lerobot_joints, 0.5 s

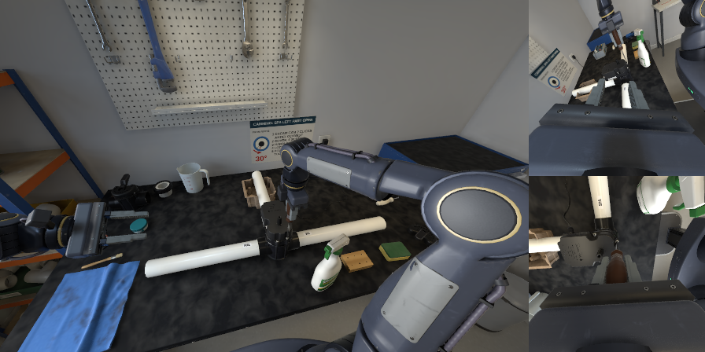R joints -6 14 10 95 -23 77 -68, 431 -195 288, 2 -1 -100, -100 1 -2, 27. L joints 56 10 35 100 46 87 36, 403 210 374, 14 -94 -30, -88 3 -48, 42. Torso joints 576. Base. Camera 55 -18 744, 78 -18 -60, -23 -97 0
{"right_j1.pos": -5.8, "right_j2.pos": 14.5, "right_j3.pos": 10.0, "right_j4.pos": 94.8, "right_j5.pos": -23.4, "right_j6.pos": 77.0, "right_j7.pos": -67.7, "right_grip.pos": 25, "left_j1.pos": 55.9, "left_j2.pos": 9.7, "left_j3.pos": 35.2, "left_j4.pos": 99.9, "left_j5.pos": 46.0, "left_j6.pos": 86.6, "left_j7.pos": 36.3, "left_grip.pos": 38, "t1.pos": 576.4, "forward.pos": 0.0, "left.pos": 0.0, "turn_left.pos": 0.0}

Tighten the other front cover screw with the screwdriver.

{"right_j1.pos": -12.2, "right_j2.pos": 15.1, "right_j3.pos": 1.2, "right_j4.pos": 95.1, "right_j5.pos": -20.5, "right_j6.pos": 75.9, "right_j7.pos": -2.1, "right_grip.pos": 0, "left_j1.pos": 55.8, "left_j2.pos": 9.7, "left_j3.pos": 35.2, "left_j4.pos": 99.7, "left_j5.pos": 46.0, "left_j6.pos": 86.6, "left_j7.pos": 36.5, "left_grip.pos": 38, "t1.pos": 575.6, "forward.pos": 0.0, "left.pos": 0.0, "turn_left.pos": 0.0}
